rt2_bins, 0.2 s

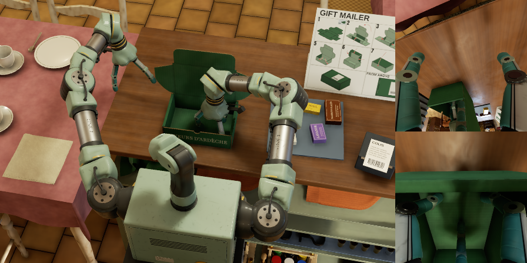R 514 0 16, 0 0 -100, -86 51 0, 77, tips 0 -47 146, 42 24 146, -38 22 145. L 633 310 105, -1 -25 -97, 98 18 -5, 142, tips 0 82 147, 71 -41 147, -71 -41 147. Base. Camera -684 -191 1555, 60 13 -79, 18 -98 -3

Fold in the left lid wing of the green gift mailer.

0 128 128 128 128 128 128 99 128 128 128 128 128 129 126 129 129 131 115 126 127 127 124 0 128 128 128 128 128 128 128 128 128 128 128 128
